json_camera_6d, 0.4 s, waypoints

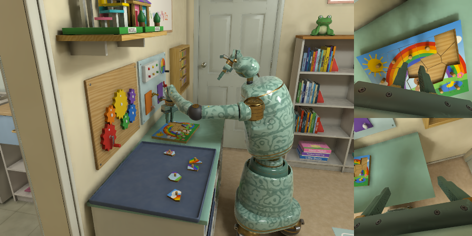R 338 -325 2003, -53 74 41, 25 -33 91, 110. L -51 19 1713, -4 91 42, 80 -22 56, 26. Base. Camera 686, -1 -94 -34
{"right": {"position": [0.338, -0.325, 2.003], "rotation": [-0.809, -0.588, 0.002, 0.245, -0.334, 0.910], "gripper": 0.110}, "left": {"position": [-0.051, 0.019, 1.713], "rotation": [-0.605, -0.357, 0.712, 0.795, -0.223, 0.563], "gripper": 0.026}, "base": [0.000, 0.000, 0.000]}

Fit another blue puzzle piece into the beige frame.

{"right": {"position": [0.338, -0.324, 2.003], "rotation": [-0.809, -0.588, 0.002, 0.246, -0.335, 0.910], "gripper": 0.110}, "left": {"position": [-0.046, 0.066, 1.576], "rotation": [-0.357, -0.367, 0.859, 0.934, -0.138, 0.329], "gripper": 0.026}, "base": [0.000, 0.000, 0.000]}
